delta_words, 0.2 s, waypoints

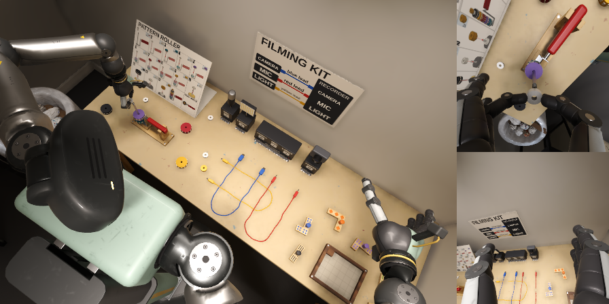R 406 617 147, 39 39 83, 85 20 -49, 126, tips 0 -75 145, 23 74 147, 0 74 147, -23 74 147. L -373 1033 677, 0 100 0, -8 0 -100, 19, tips 0 21 129, 23 -78 145, 0 -16 131, -23 -79 145. Base. Camera 1217, 4 92 39, 100 -4 0

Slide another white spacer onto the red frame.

R right 0 tipaway 0 L right 5 down 2 near 1 cw 1 close 14t500494498i500499499m500509496r500500500 B500499500
